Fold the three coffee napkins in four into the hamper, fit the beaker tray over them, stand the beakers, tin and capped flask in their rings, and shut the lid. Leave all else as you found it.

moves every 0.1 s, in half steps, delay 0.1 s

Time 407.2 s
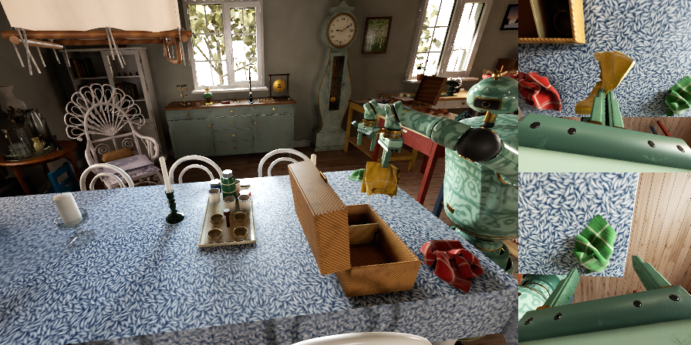C526 R646625575500600500464499593090e705585613 L625610477500600500512500599002e648560408

hold
hold
hold
hold
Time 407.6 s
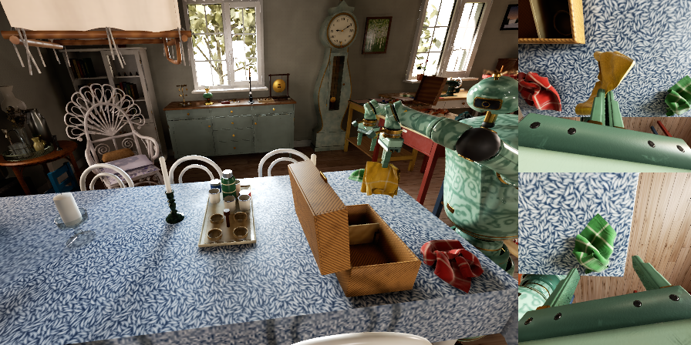C526 R646625575500600500464500593090e705585613 L625610477500600500512500599002e648560408

hold
hold
hold
hold
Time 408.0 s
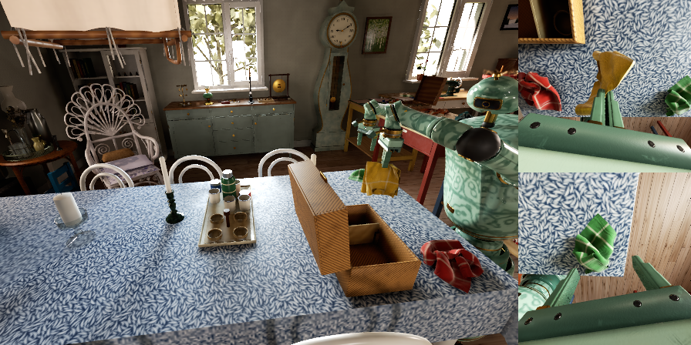C526 R646625575500600500464500593090e705585613 L625610477500600500512500599002e648560408

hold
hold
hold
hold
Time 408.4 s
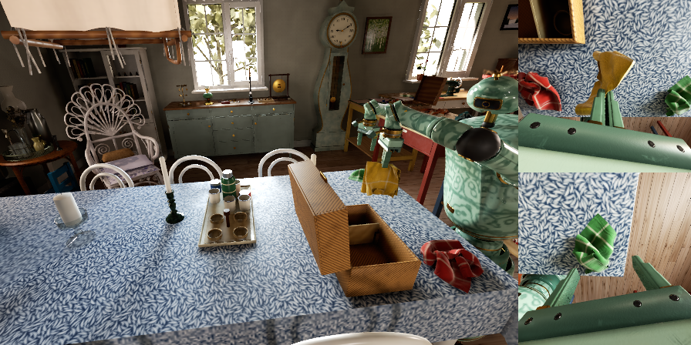C526 R646625575500600500464500593090e705585613 L625610477500600500512500599002e648560408

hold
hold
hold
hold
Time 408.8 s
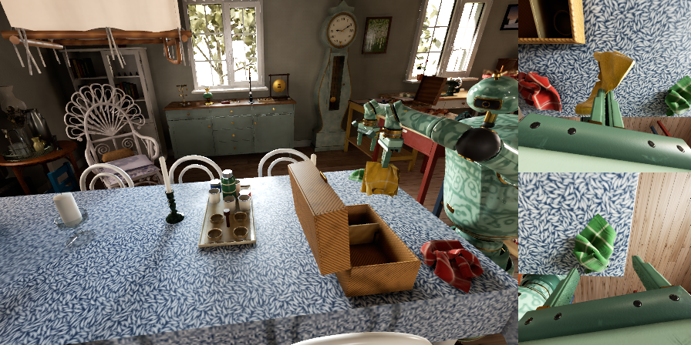C526 R646625575500600500464500593090e705585613 L625610477500600500512500599002e648560408

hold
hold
L501492478500498500500
L500484456500494500500
L499480444500494500500
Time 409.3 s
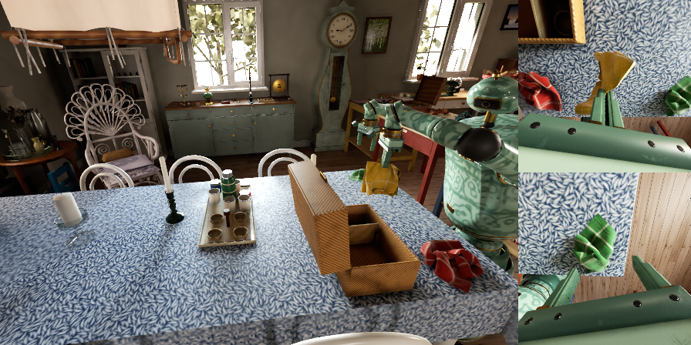C526 R646625575500600500464500593090e705585613 L625609476500600500512500599002e648560407

L499480444500494500500
L500480446500494498500
L500480448498492498500
L500480446498492500500
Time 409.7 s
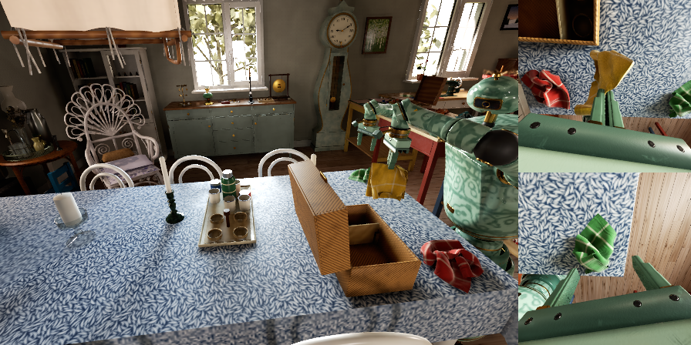C526 R646625575500600500464500593090e705585613 L624604462500600501506499600002e653558395

L500480446500494500500
L500480446500494500500
L498482446498494500500
L490488446498494500500
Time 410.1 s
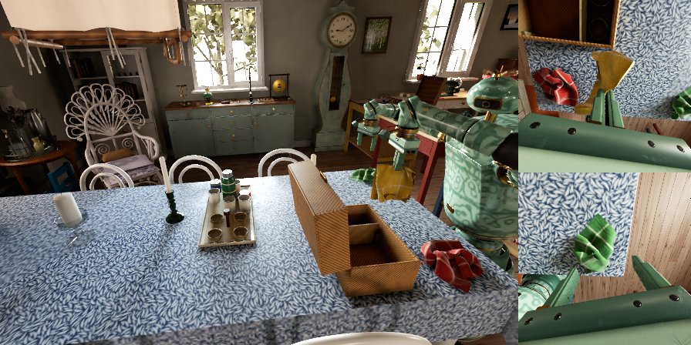C526 R646625575500600500464500593090e705585613 L624601452500600501501499600002e657558388

L482494445
L475498443500496500500
L475500443500496500500
L475500443498496500500
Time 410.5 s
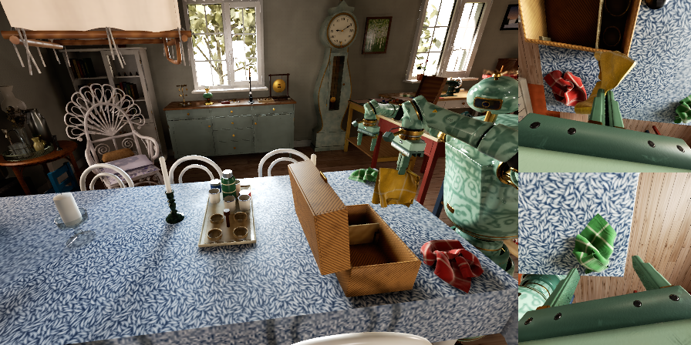C526 R646625575500600500464500593090e705585613 L620599440500600500498500600002e660560382

L475500443498496500500
L475498443500496500500
L475498443500496500500
L477498443500496502500
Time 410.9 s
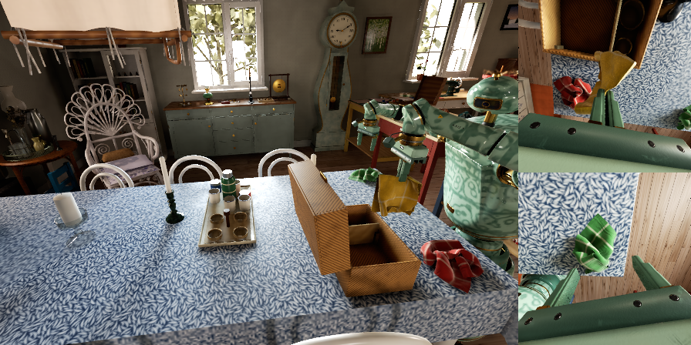C526 R646625575500600500464500593090e705585613 L614599427501600501495500600002e663563376

L477500443498496502500
L475500443498496500500
L478498447500496500500
L486498467
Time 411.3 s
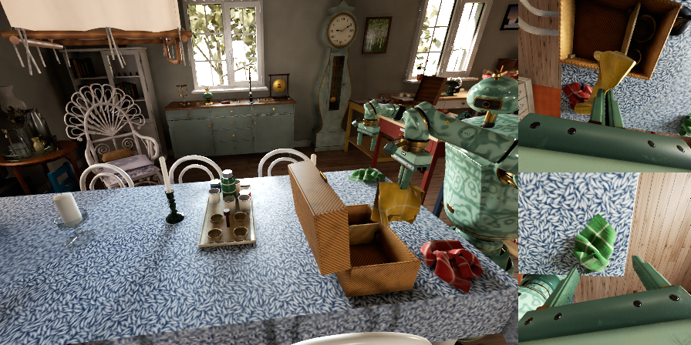C526 R646625575500600500464500593090e705585613 L609600416500600500492500600002e664565373

hold
hold
hold
hold
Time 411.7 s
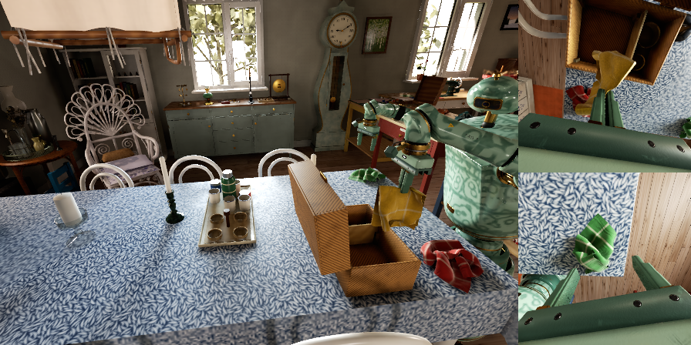C526 R646625575500600500464500593090e705585613 L607600412500600500491500600002e664566373

hold
hold
hold
hold
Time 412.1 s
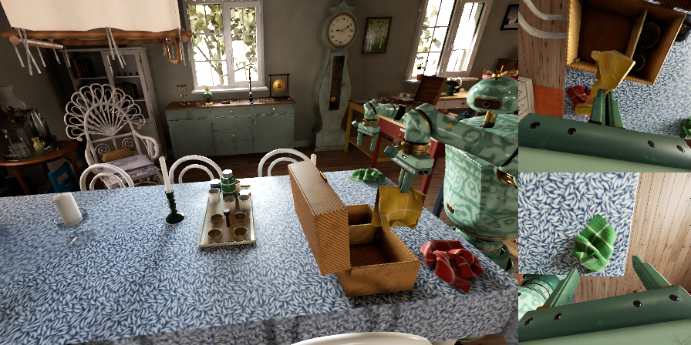C526 R646625575500600500464500593090e705585613 L607600412500600500491500600002e665566373

hold
hold
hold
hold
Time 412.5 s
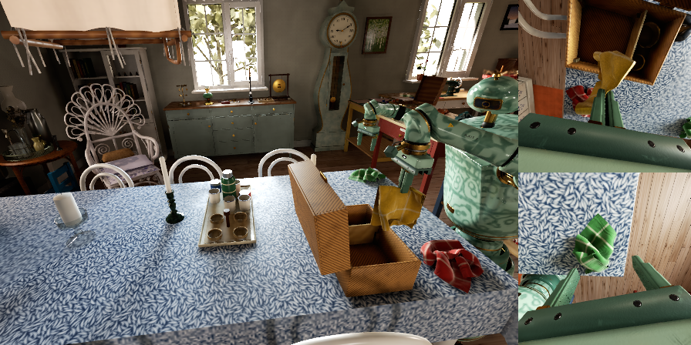C526 R646625575500600500464500593090e705585613 L607600412500600500491500600002e665566373

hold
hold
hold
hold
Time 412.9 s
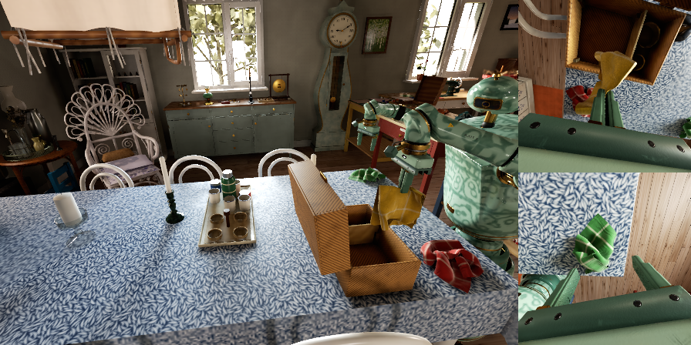C526 R646625575500600500464500593090e705585613 L607600412500600500491500600002e664566373

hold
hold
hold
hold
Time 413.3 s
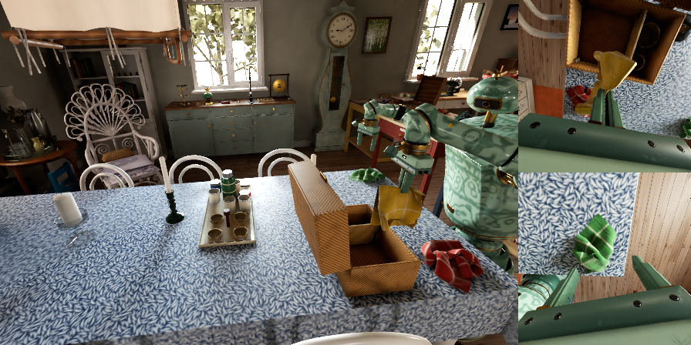C526 R646625575500600500464500593090e705585613 L607600412500600500491500600002e664566373

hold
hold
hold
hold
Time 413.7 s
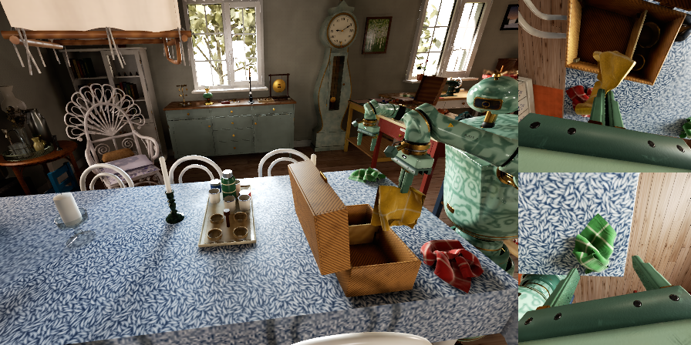C526 R646625575500600500464500593090e705585613 L607600412500600500491500600002e664566373

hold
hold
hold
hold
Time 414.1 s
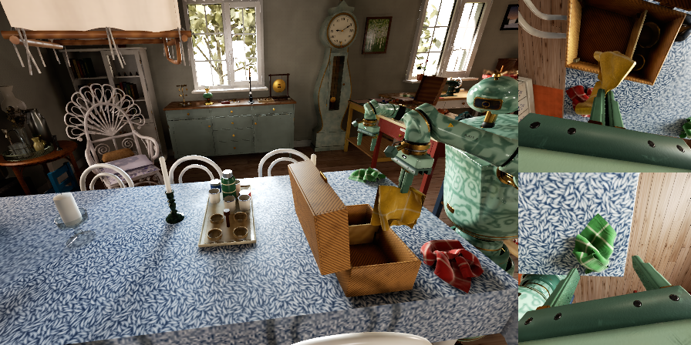C526 R646625575500600500464500593090e705585613 L607600412500600500491500600002e664566373

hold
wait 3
L489500484
L477500469
L472500461500498500500
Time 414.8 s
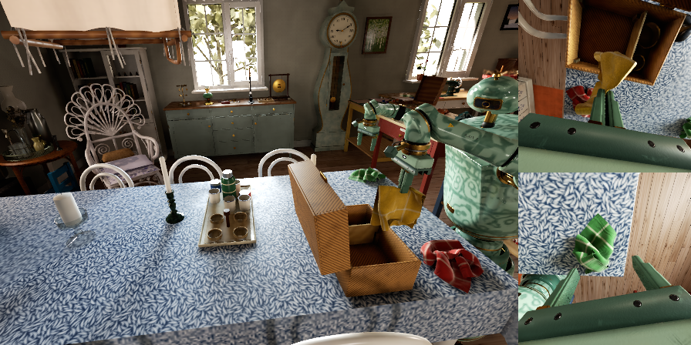C526 R646625575500600500464500593090e705585613 L606600411500600500491500600002e664566373

L474500463
L474498463
L474500463
L472500463498498502500
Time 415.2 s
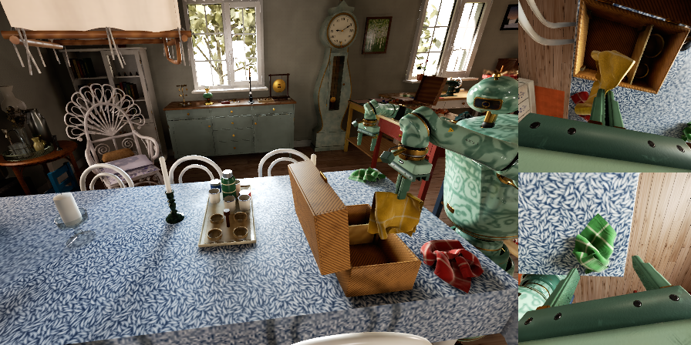C526 R646625575500600500464500593090e705585613 L600600403500600501490499600002e663567374

L472502463
L475508471
L475518477
L473522479
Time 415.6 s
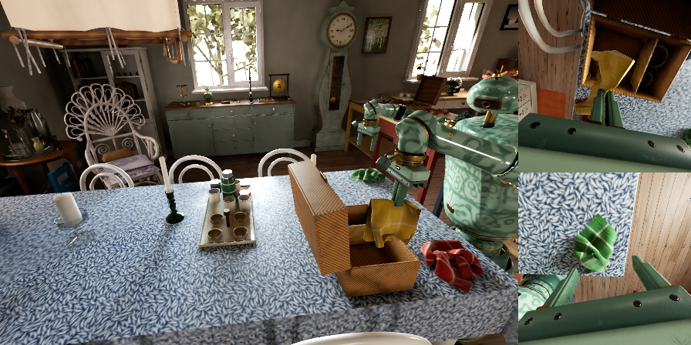C526 R646625575500600500464499593090e705585613 L593601395500600500489500599002e659569376

L473522479
L475522479
L477522481
L483532489
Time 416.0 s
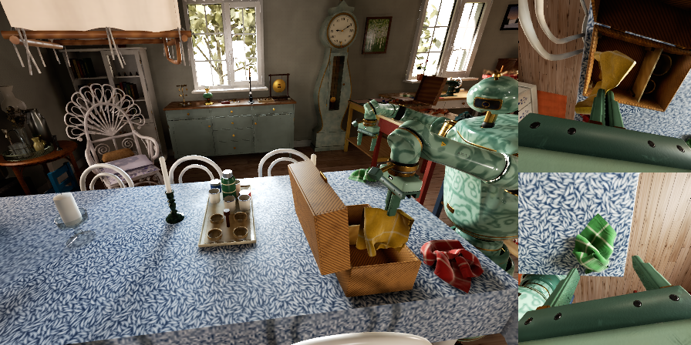C526 R646625575500600500464500593090e705585613 L588606391500600500489500599002e657571379

L494542494
L500546498500500500500
L502546498
L500548498
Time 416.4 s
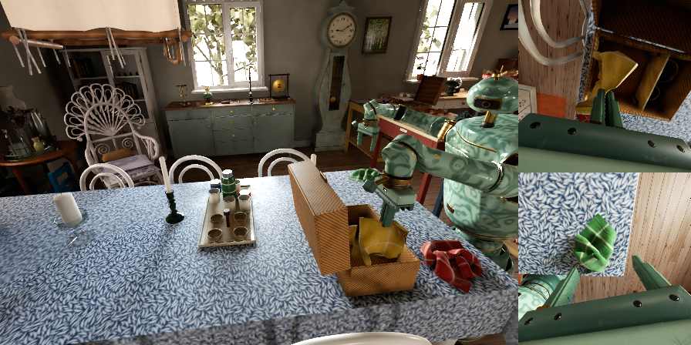C526 R646625575500600500464500593090e705585613 L586616389500600500489500599002e656577377

L500548498
L500546498
L500542498
L500526500
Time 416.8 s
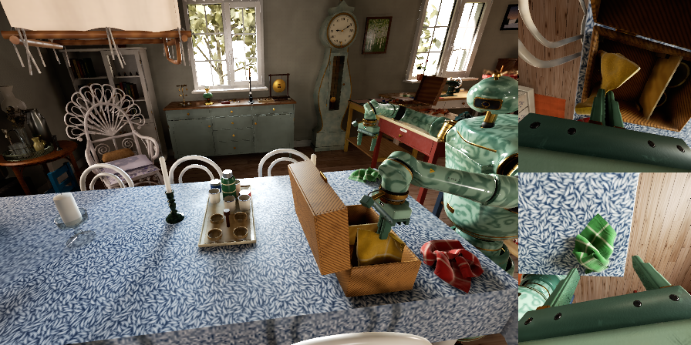C526 R646625575500600500464500593090e705585613 L585626389500600500489500599002e656582375

L502508500
hold
hold
hold
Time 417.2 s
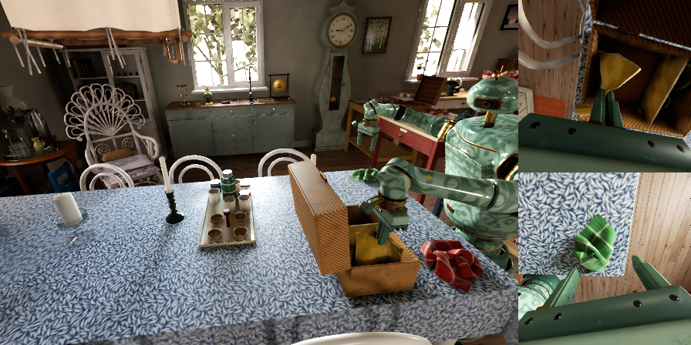C526 R646625575500600500464500593090e705585613 L585629389500600500489500599002e656583375

hold
hold
hold
hold
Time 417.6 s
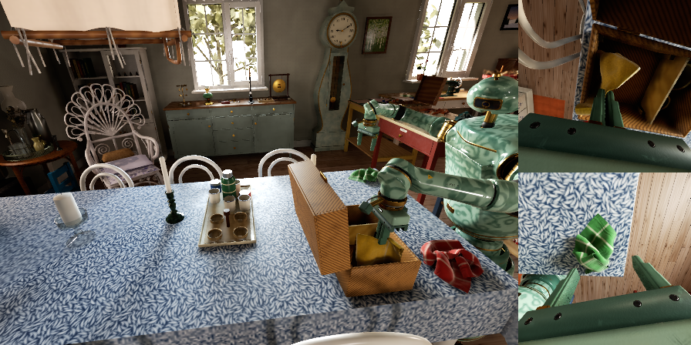C526 R646625575500600500464500593090e705585613 L585629389500600500489500599002e656583375

hold
L500510500
L500520502
L500524502
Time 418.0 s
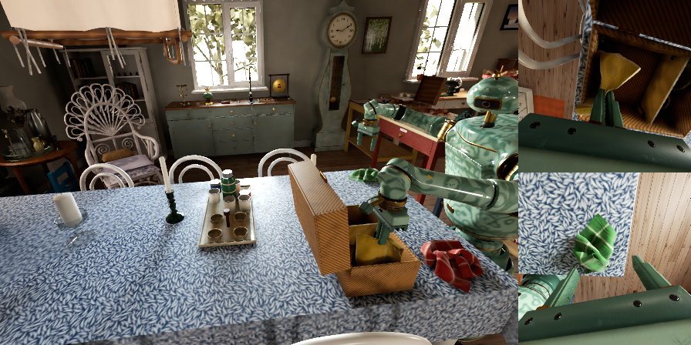C526 R646625575500600500464500593090e705585613 L585630389500600500489500599002e656584375

L500522504
L500520510
L499516514
L499516518
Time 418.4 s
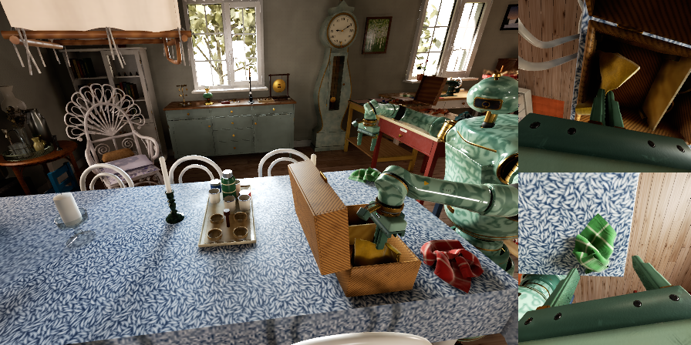C526 R646625575500600500464500593090e705585613 L585635390500600500489500599002e656585374

L499518518
L499518516
L499516516
L501516518
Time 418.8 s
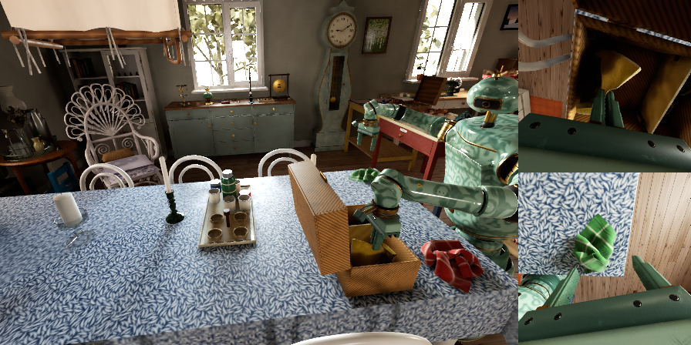C526 R646625575500600500464500593090e705585613 L585639393500600500489500599002e655587375

L501518518
L499518516
L499516516
L499516516
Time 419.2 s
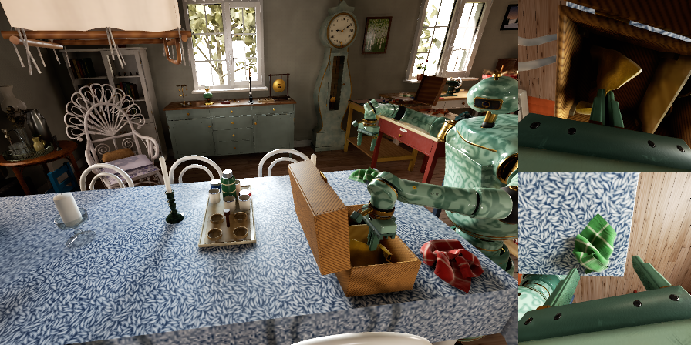C526 R646625575500600500464500593090e705585613 L584643398500600500489500599002e654589377

L499518518
L499518518
L499516516
L499516516
